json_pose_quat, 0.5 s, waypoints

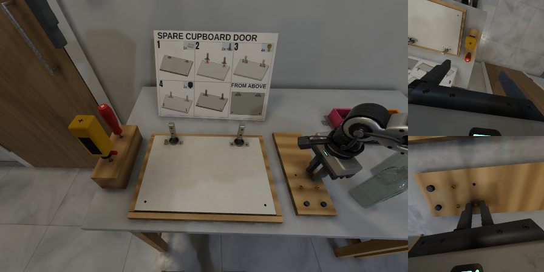R 356 -318 870, 0 0 -100, 99 12 0, 19. L 403 288 1215, 0 0 -100, 0 100 0, 110. Base. Head 0 50. Camera 117 0 1320, 64 0 -77, 0 -100 0
{"right": {"position": [0.356, -0.318, 0.870], "rotation": [0.001, -0.662, -0.750, 0.002], "gripper": 0.019}, "left": {"position": [0.403, 0.288, 1.215], "rotation": [0.000, -0.001, 1.000, 0.000], "gripper": 0.110}, "base": [0.000, 0.000, 0.000], "head": [0.001, 0.871]}

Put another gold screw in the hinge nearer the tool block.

{"right": {"position": [0.355, -0.318, 0.870], "rotation": [0.003, -0.659, -0.752, 0.000], "gripper": 0.000}, "base": [0.000, 0.000, 0.001]}
